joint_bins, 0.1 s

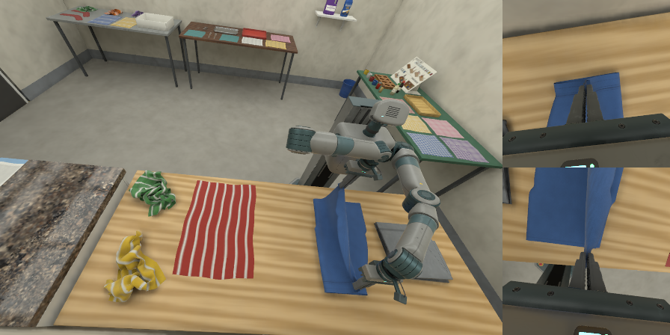R joints 132 37 -92 137 -50 87 -83, 332 -157 1004, 0 -9 -100, -1 -100 9, 5. L joints 102 -16 -99 30 104 -84 46, 760 -155 896, 14 -9 -99, -1 -100 8, 5. Torso joints 532. Base. Camera 889 -685 1752, -63 5 -77, -5 99 11

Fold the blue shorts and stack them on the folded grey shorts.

128 130 128 128 128 129 127 0 127 125 128 123 128 127 126 0 128 129 131 128
